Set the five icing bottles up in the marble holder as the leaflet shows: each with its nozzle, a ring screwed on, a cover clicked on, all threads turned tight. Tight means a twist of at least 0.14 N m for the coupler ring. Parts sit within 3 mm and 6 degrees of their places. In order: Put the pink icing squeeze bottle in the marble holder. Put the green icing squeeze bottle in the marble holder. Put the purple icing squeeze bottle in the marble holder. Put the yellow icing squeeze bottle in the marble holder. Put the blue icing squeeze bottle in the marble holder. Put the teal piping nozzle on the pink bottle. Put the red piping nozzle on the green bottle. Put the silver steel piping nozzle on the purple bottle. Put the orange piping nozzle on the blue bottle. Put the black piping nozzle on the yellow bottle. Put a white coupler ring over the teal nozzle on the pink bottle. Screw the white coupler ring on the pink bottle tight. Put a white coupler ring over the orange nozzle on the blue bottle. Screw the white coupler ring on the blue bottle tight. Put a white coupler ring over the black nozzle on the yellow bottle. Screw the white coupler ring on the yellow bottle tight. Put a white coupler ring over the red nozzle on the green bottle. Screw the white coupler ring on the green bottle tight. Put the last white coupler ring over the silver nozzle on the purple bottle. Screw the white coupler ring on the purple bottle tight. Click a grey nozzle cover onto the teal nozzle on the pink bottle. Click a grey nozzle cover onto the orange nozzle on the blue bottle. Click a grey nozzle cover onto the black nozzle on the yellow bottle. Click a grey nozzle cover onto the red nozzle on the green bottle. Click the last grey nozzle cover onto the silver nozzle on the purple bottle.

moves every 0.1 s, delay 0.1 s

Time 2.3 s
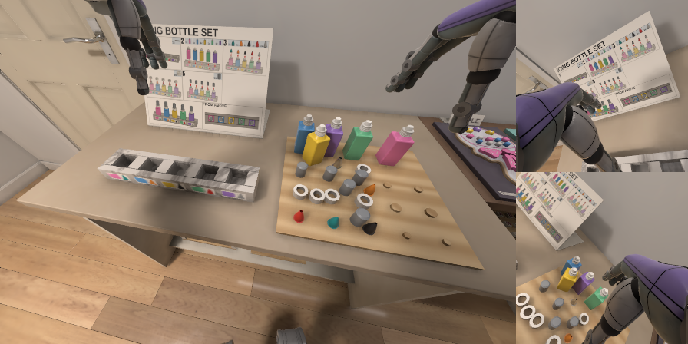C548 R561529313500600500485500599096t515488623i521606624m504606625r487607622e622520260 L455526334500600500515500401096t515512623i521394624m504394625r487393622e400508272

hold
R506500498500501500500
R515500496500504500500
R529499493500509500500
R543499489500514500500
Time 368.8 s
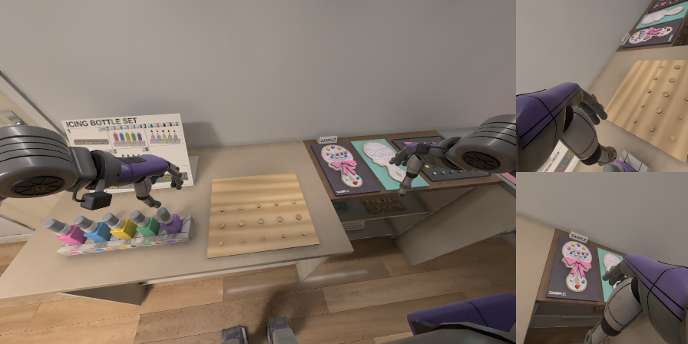C548 R599591330500600500535500594096t515488623i521606624m504606625r487607622e626534240 L445586313500600500457500410045t515483624i524423626m507423625r490460566e376530244

done
